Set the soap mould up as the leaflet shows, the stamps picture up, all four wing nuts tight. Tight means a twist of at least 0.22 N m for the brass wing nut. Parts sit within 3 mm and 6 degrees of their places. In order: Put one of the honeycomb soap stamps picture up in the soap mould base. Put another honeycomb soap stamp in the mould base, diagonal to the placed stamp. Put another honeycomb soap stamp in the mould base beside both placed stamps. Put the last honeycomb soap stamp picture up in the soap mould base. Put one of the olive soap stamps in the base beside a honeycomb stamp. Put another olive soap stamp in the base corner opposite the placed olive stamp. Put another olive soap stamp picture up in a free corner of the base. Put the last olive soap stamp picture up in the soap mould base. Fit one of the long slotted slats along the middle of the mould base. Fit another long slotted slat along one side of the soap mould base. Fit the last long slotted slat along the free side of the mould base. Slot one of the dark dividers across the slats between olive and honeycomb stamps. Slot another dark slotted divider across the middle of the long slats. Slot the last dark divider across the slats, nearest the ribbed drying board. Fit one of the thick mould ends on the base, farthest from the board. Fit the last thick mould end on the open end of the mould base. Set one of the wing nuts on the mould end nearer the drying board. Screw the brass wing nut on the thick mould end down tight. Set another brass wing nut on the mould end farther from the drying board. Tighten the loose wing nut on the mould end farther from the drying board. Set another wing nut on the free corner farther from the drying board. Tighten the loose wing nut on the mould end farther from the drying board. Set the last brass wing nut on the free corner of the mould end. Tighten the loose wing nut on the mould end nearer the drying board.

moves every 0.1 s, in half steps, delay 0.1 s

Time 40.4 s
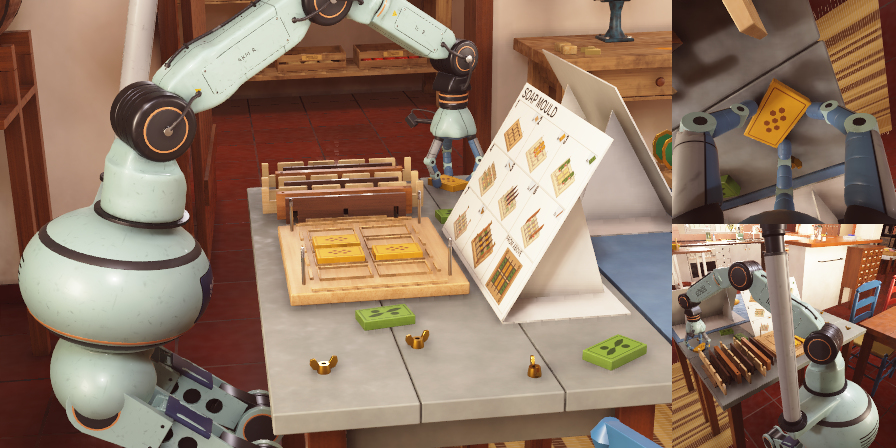C518 R554652786500600500579500562057t500459646i530518646m472518646e489552742

Rt500514497i491492497m510490496
Rt500515497i497492499m506490498
Rt500513497i498491499m503490498
Ri499491499m503489498
hold
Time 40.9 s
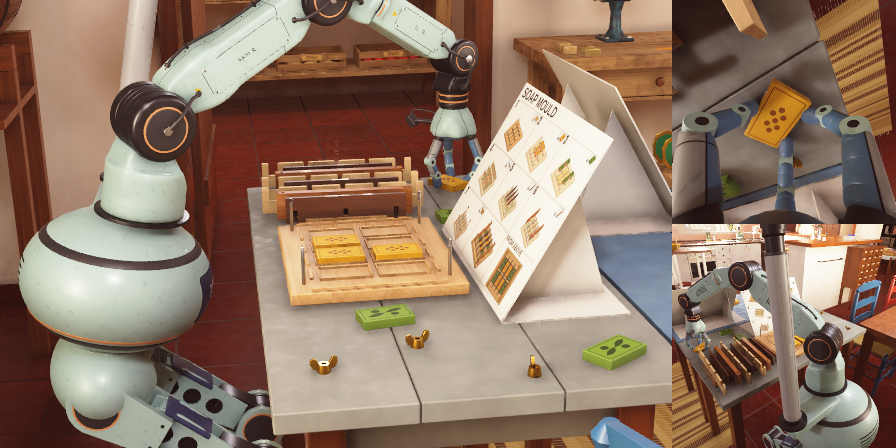C518 R554652786500600500579500562049t500459647i524517645m477517645e489552742

R500496500i499490498m502489498
R499476499500502500500
R497454494500508500500t500514497m501489498
R488442480500516500500
R481438462500526500500i500491499m500489498
R470444441500534500500
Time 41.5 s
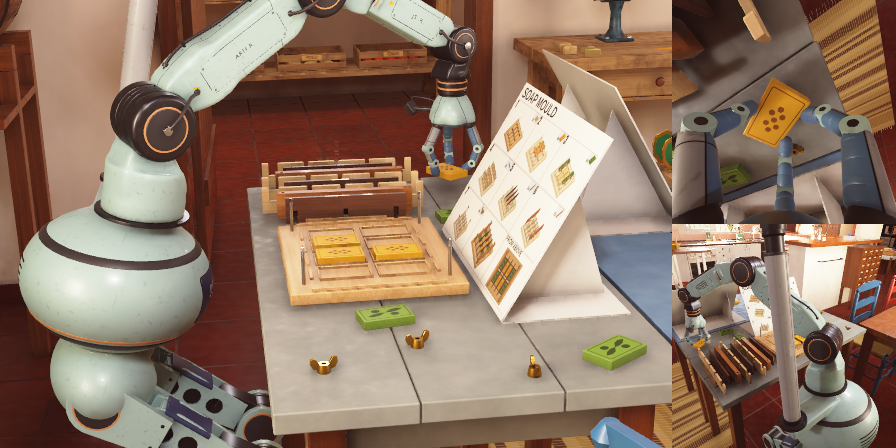C518 R553643784500600500582500557049t500458647i524516645m477516645e486546740

R460452423499542501500i501490499
R448464404499554501500
R442476390499562501500
R439484381500568503500i492494497m507494497
R439492381500572503500
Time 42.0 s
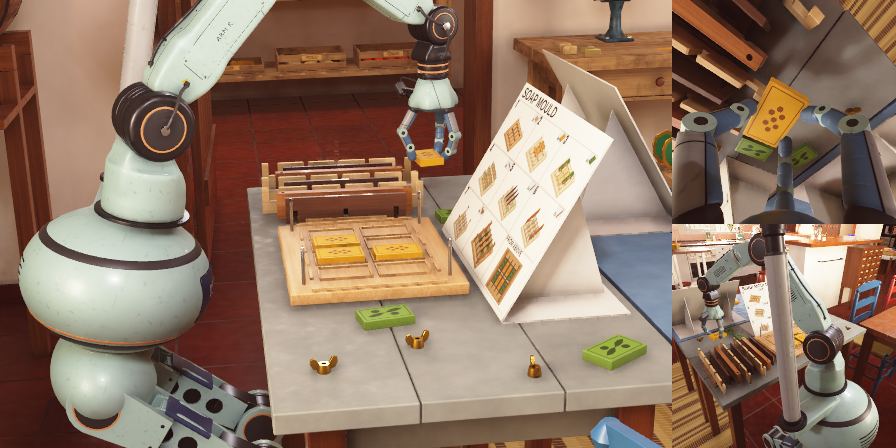C518 R541632762501600500599499516050t500458647i525515645m477515645e474527725

R437498380499578501500
R438500383499578501500
R440500380499578501500i497492498m505491497
R444500376497576503500
R454500374497574503500
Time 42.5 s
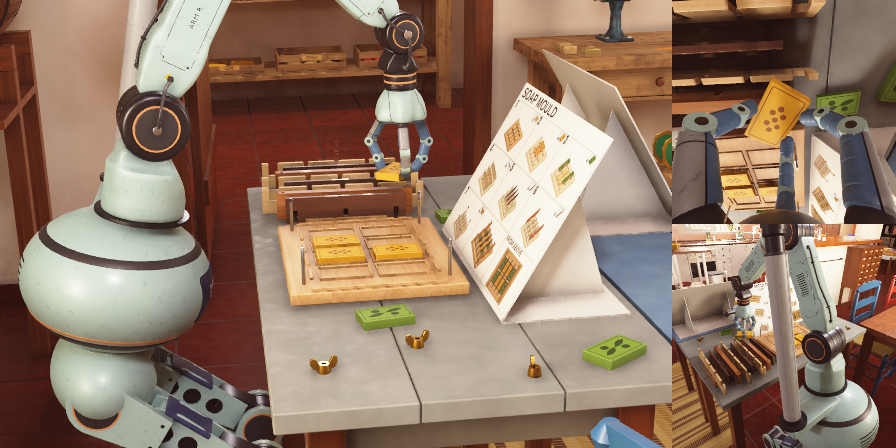C518 R524631730501600501585500447047t500459647i521516645m479517645e457515711

R467500372499572501500
R484500372499566501500m504490497
R500502376499560501500
R511512387499552501500
R517524401497542500500
